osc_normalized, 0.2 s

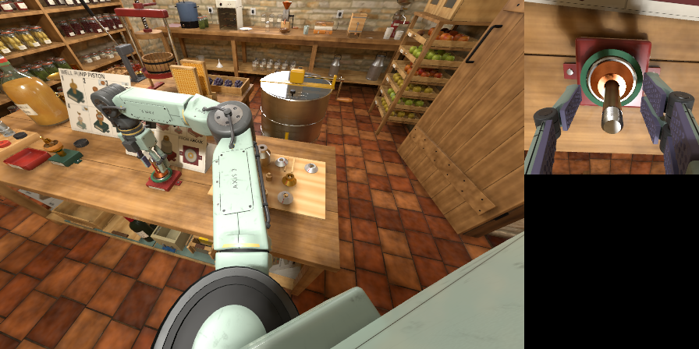R 814 164 94, 1 -1 -100, -56 -83 0, 61. Base. Head -22 48. Camera 229 -30 557, 62 -25 -74, -38 -93 0

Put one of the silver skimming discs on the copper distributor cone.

[-0.003, -0.007, 0.227, 0.018, -0.068, 0.056, -0.09, 0.000, 0.000, 0.000, 0.000, 0.000]
